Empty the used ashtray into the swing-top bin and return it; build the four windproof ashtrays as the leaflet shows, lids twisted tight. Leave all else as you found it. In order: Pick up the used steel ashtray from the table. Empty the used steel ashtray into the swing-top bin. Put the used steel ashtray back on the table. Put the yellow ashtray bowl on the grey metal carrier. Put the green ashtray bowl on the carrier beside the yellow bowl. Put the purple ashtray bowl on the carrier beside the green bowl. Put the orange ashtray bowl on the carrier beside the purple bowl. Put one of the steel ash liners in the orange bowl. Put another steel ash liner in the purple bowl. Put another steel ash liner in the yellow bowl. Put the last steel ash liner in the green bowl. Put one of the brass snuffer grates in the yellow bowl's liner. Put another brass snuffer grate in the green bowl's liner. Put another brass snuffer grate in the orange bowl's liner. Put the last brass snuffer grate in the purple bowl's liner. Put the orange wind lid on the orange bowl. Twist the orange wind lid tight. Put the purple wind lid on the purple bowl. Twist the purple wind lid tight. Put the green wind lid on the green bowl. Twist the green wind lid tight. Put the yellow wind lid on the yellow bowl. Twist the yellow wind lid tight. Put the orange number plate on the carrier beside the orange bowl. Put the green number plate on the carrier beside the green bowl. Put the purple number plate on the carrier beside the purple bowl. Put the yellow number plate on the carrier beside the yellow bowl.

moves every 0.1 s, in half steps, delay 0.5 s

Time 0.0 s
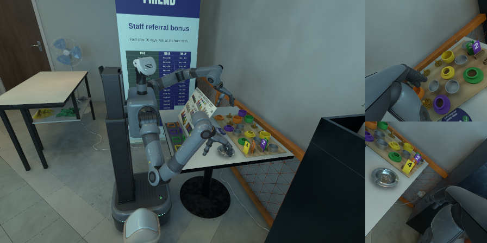C528 R545642435500600501597500524096t517487622i529606624m506607625r482607621e477666415 L575626547499600500403499476096t517513622i529394623m506393625r482393621e496593609

hold
R497510490e482502496 L496486502500508500500
R491526473500502500500e456504489 L493466504500518500500
R485542458e426504482 L487448505500526500500
R483552446502502499500e418506488 L484442504500530500500
R481556440502504499500 L487440505500530500500
R481558440 L487444505500530500500
R485550449500502500500 L489448505500528500500
R488536463501502502500 L489454505500526500500
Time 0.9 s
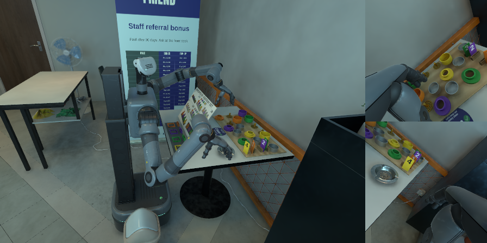C528 R544644432500600501597500524096t517487622i529606623m506607625r482607621e472667414 L575622547499600500402499482096t517513622i529394623m506393625r482393621e495593611

R494520479 L492468502500518500500
R498508492
R499502498 L500498500
hold
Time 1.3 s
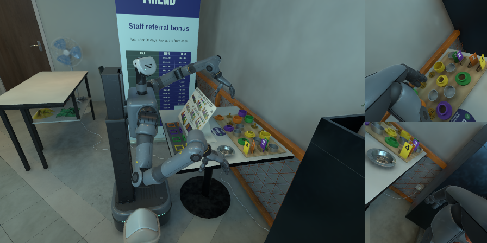C528 R540658418500600502598499521096t517487622i529606623m506607625r482607621e457670414 L571608548499600500400499508096t517513622i529394623m506393625r482393621e493591613

hold
R499494503 L500494500
R501480502e500482500 L501480502e500482500
R500464500e500464500 L500464500e500464500
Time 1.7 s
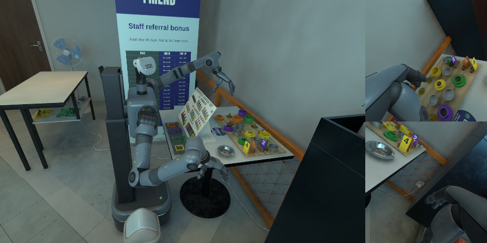C528 R539661414500600502598500521096t517487622i529606623m506607625r482607621e453672416 L570603548499600500402499518096t517513622i529394623m506393625r482393621e492589614

R500454500e500456500 L498456501e500456500
R498454501e500458500 L498456501e500458500
R500462500e497460504 L500464500e499462503
R500480500e496476505 L500480500e499476503
hold
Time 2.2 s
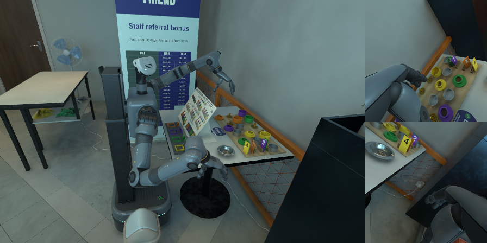C528 R539661415500600502598500521096t517487622i529606623m506607625r482607621e453670415 L570602548499600500402499518096t517513622i529394623m506393625r482393621e492588613

R500500500
hold
hold
hold
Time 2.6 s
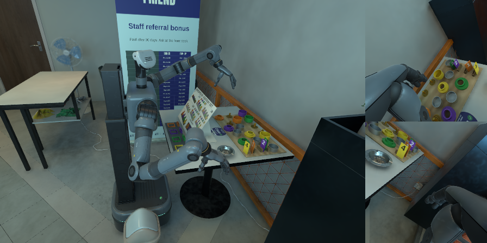C528 R539650414500600502598500521096t517487622i529606623m506607625r482607621e453661415 L570592548499600500402499518096t517513622i529394623m506393625r482393621e492579613

B497500500
B488500500
B476500500
B464500500
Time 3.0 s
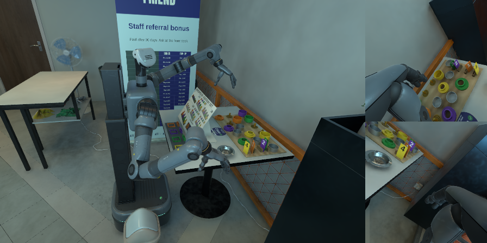C528 R539649414500600502598500521096t517487622i529606623m506607625r482607621e453660416 L570591549499600500402499518096t517513622i529394623m506393625r482393621e492578614

B454500500
B446500499
B440500499
B436500499
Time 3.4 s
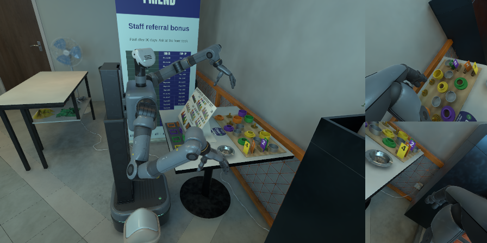C528 R537650414499600502598500521096t517487622i529606623m506607625r482607621e451660415 L569591548499600500402499518096t517513622i529394623m506393625r482393621e490578613

B435500500
B436500500
B440500500
B446500500
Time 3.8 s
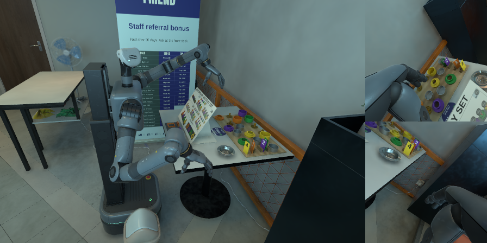C528 R515649409500600502598500521096t517487622i529606623m506607625r482607621e433660411 L547591543499600500402499518096t517513622i529394623m506393625r482393621e472578609

B454500500
B463500500
B474500500
B486500500
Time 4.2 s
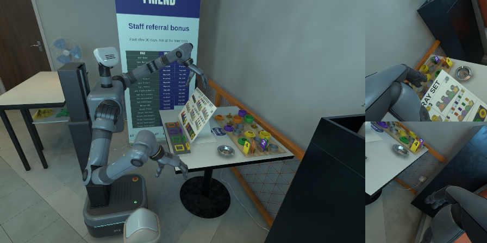C528 R487649402500600502598500520096t517487622i529606623m506607625r482607621e405660404 L519591536500600500402499518096t517513622i529394623m506393625r482393621e445578602

B497500503
B504500513
B509500529
R502500504 B513501545
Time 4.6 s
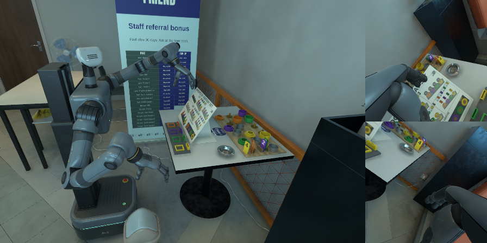C528 R469649398500600502598499520096t517487622i529606623m506607625r482607621e385660400 L500590532500600500402500518096t517513622i529394623m506393625r482393621e425578598

L499500507 B516501557
R503498505 B519501565
B521501570
R501500502 B522502573
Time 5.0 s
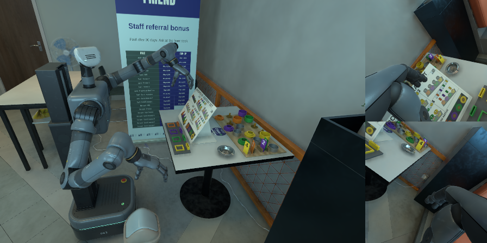C528 R471650400500600502597499522096t517487622i529606623m506607625r482607621e383660399 L499591534499600501401499516096t517513622i529394623m506393625r482393621e421578598

B521502573
B520502569
B518501560
B515501550
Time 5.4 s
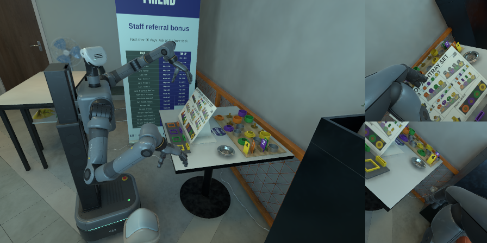C528 R494649424500600502592500539096t517487622i529606623m506607625r482607621e406660407 L498591562499600500400499499096t517513622i529394623m506393625r482393621e411578609

B512501539
R500500496 B508501526
R498500496 L500498496 B503500511
R497500495
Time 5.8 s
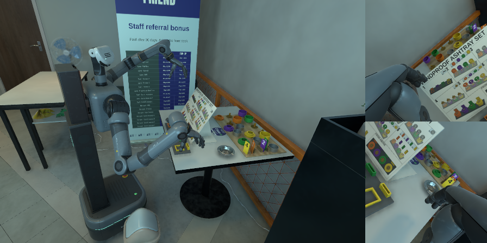C528 R515649459499600502581500558096t517487622i529606623m506607625r482607621e434660423 L490591595499600500403499477096t517513622i529394623m506393625r482393621e394578621

hold
hold
hold
hold
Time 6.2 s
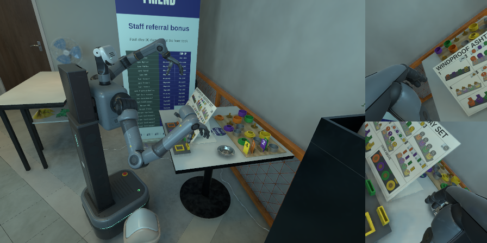C528 R523649477499600502575500566096t517487622i529606623m506607625r482607621e448660435 L484591609499600500406499467096t517513622i529394623m506393625r482393621e384578627

hold
hold
hold
R502500504501498497500
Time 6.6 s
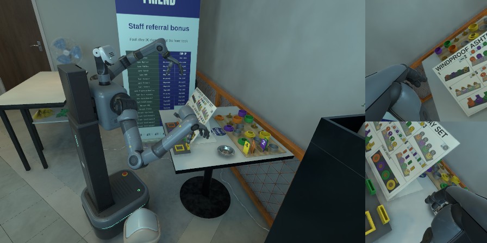C528 R523649476499600502575500566096t517487622i529606623m506607625r482607621e448660435 L484591608499600500406499467096t517513622i529394623m506393625r482393621e384578627

R507500510502492495500
R511500517504488491500e500500500
R516498523504482487500e499498498
R522498529506478481500e500500500
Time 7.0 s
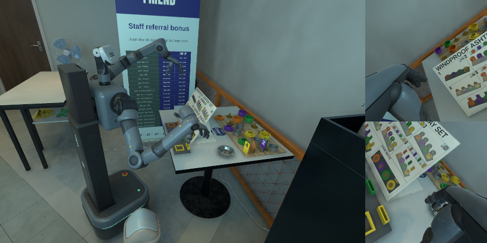C528 R523650476499600502575500566096t517487622i529606623m506607625r482607621e448660435 L484591608499600500406499467096t517513622i529394623m506393625r482393621e384578627

R526498538508476476500e501502502
R531496543510474472500e498502501
R534494545512472467500e498502501
R536492549514472461500e497504504
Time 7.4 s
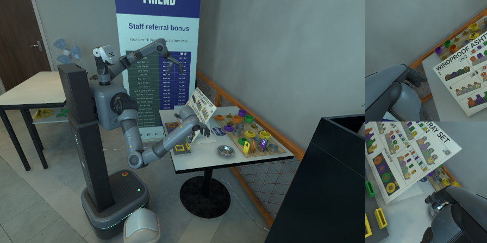C528 R525650479504600504570495571096t517487622i529606623m506607625r482607621e448660436 L484591609499600500406499467096t517513622i529394623m506393625r482393621e384578627

R538486552517474458500e497504504
R540476551519476454500e498502501
R538462548522480451500e497500499
R535446543526486446500e496498497 L500500500
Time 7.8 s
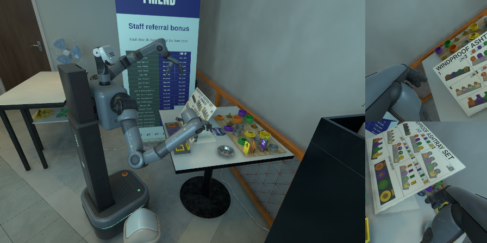C528 R532648488521597513553478582096t517487622i529606623m506607625r482607621e448660436 L484591609499600500406499467096t517513622i529394623m506393625r482393621e384578627

R533428533530492444500e495496494
R531416513533500447500i500502499e495494489
R535414493534510453500e495492489
R543426474532522461500e494492488
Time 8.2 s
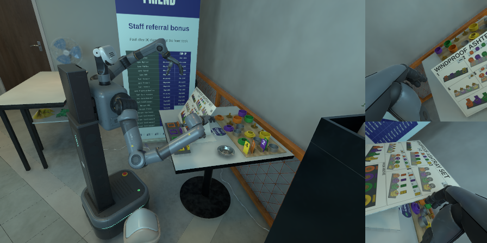C528 R541644500547583530526454585096t517487622i529605624m506607625r482607621e448660436 L484591609499600500406499467096t517513622i529394623m506393625r482393621e384578627

R553442455527532470500e495492489
R559464440523540479500e496492488
R564488440518544491500e500490491
R563508456511544503500e511490495
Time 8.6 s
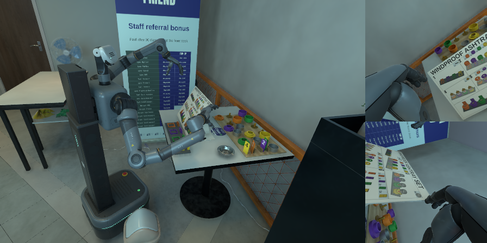C528 R549626505572550548500431572096t517487622i529606623m506607625r482607621e447659434 L484591609499600500406499467096t517513622i529394623m506393625r482393621e384578627

R556526482503538514500e521488498
R545544513495528525500e530486502
R533558535488520533500e537482506
R521576541481514541500e539480505
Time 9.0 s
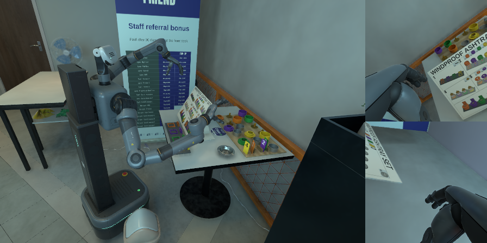C528 R562615494590527534502418558096t517487622i529607623m506607625r482607621e447656431 L484591609499600500406499467096t517513622i529394623m506393625r482393621e384578627

R514582522479514547500e536480504
R510580488481514550500e528480502
R506566454486516552500e520482499
R501552428492520551500e514484497
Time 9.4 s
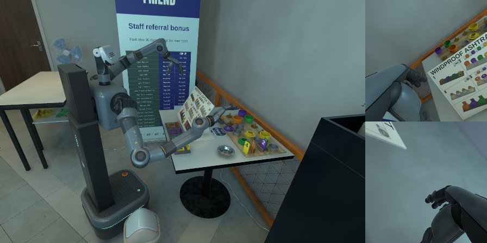C528 R574623492591540512528421554096t517487622i529607623m506607625r482607621e451653430 L484591609499600500406499467096t517513622i529394623m506393625r482393621e384578627

R493536416499520550500e512486496
R484526416505516549500e507488496
R476520427509512547500e507490496
R468514442508508543500e507490496
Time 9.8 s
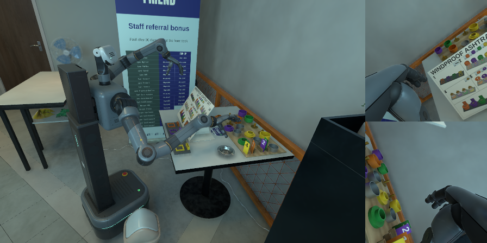C528 R576642493572570496558444560096t517487622i529607623m506607625r482607621e458649431 L484591609499600500406499467096t517513622i529394623m506393625r482393621e384578627

R464508456508502538500e505490497
R463502467508498534500e505490497
R464500474508496529500e504492498
R468498481507494523500e504494498
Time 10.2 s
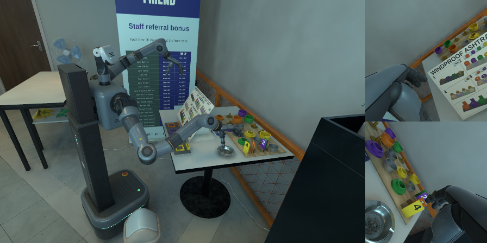C528 R573651475540591489581471551096t517487622i529607623m506607625r482607621e460647431 L484591609499600500406499467096t517513622i529394623m506393625r482393621e384578627

R473496487506494520500e504494498
R478496491505494513500
R484496495505496509500
R491498496501498506500
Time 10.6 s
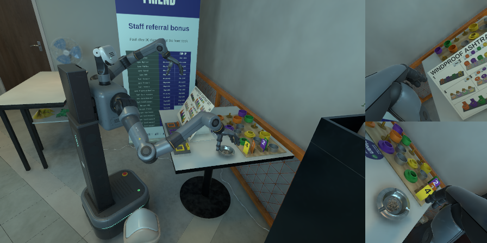C528 R566653467517598494586489549096t517487622i529607623m506607625r482607621e461645430 L484591609499600500406499467096t517513622i529394623m506393625r482393621e384578627

hold
R499500498500500500500
hold
hold
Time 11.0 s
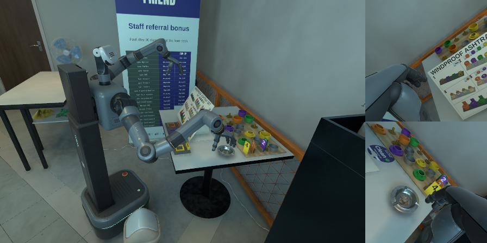C528 R558652464502600500584499554096t517487622i529607623m506607625r482607621e461644429 L484591609499600500406499467096t517513622i529394623m506393625r482393621e384578627

hold
Rr500498500
Rr502475501
Rr505445485
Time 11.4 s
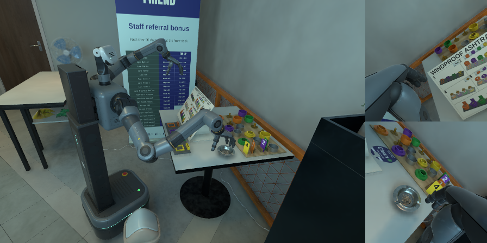C528 R558652463500600500584500554096t517487622i529607623m506607625r482607621e461644429 L484591609499600500406499467096t517513622i529394623m506393625r482393621e384578627

Rr505440460
Rr502460446
Rr501485464
hold
Rr500500495
R502496504r500501496
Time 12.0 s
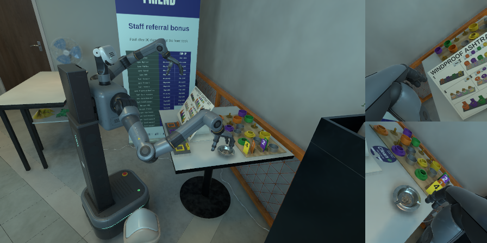C528 R558652463500600500584500554096t517487622i529607623m506607625r484580621e461644429 L484591609499600500406499467096t517513622i529394623m506393625r482393621e384578627

R512484514499500503500
R524480528t500503501i499491502m500497500
R541504549496498506500t500508502i499486502m500491500
R552532563495498507500t500512502i498484501m500488500
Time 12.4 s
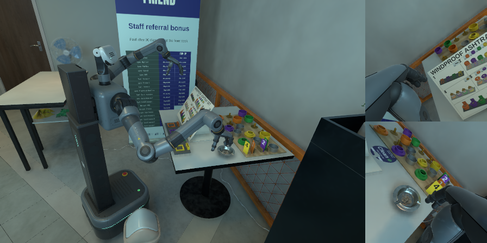C528 R558652463500600500584500554096t517487622i529607623m506607625r487539571e461644429 L484591609499600500406499467096t517513622i529394623m506393625r482393621e384578627

R557544567495500507500t500510501i499488500m500488500
R558546569497500508500t500511500i499489500m500488500
R557546567497500508500t500510500i499488500m500488500
R557546567495500507500t500510500i499488500m500488500
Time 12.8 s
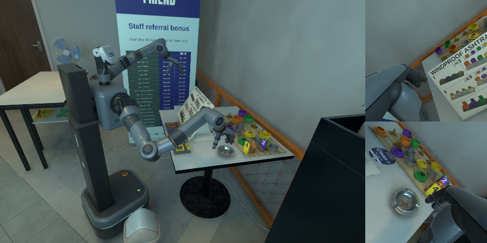C528 R559650465499600500584501554096t517487622i529607623m506607625r487540567e465641430 L484591608499600500406499467096t517513622i529394623m506393625r482393621e384578627

R557546567495500507500t500511500i499489500m500488500
R553544565496500506500t500510500i500495500m500488500 L500500500
R537544546t500509500i500496500m500495500
R519538528498498501500t500508500m500495500
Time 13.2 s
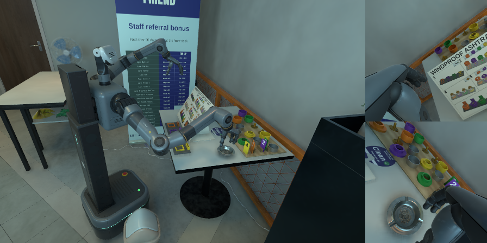C528 R572658480491600496583509555073t517500624i527587625m506592625r487540567e477636439 L484591609499600500406499467096t517513622i529394623m506393625r482393621e384578627

R505522511t500507499i500494499m500496499r500500499
R502506504t500501500i500499500m500498500
Rt500504499i500499500m500498500
Rt499500500i500503500m500501500
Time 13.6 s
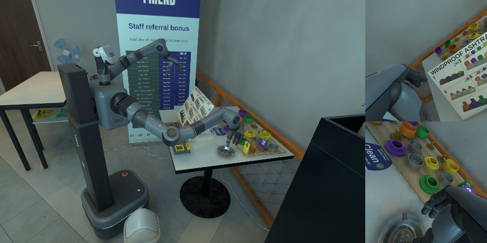C528 R582667493485599493582516555049t517512624i526574625m506579625r487540567e489633455 L484591609499600500406499467096t517513622i529394623m506393625r482393621e384578627

R497500499i500502500r500500501
R491504491502502499500t500499500m500501500
R486510485
R489522488
